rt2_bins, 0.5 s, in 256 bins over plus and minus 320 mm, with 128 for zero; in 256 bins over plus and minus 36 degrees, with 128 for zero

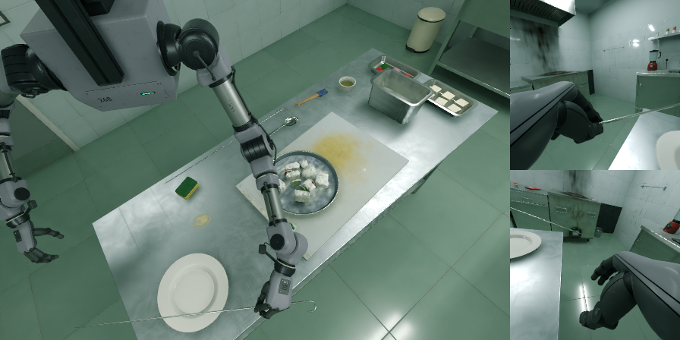R 319 -452 176, 0 37 -93, 100 0 0, 59, tips 15 10 124, 24 84 126, 5 84 125, -14 84 122, -36 84 110. L 587 275 164, 28 -59 -76, -94 0 -34, 0, tips 15 -40 124, 21 -50 125, 5 -47 124, -12 -43 56, -28 -41 51. Base. Camera 682 354 1061, -55 -5 -83, 8 99 -11

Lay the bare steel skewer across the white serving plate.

0 128 128 128 128 128 128 98 128 128 128 128 128 128 128 128 128 128 128 128 128 128 128 128 128 128 128 128 128 255 128 128 128 128 128 128 128 128 128 128 128 128 128 128 128 128 128 128
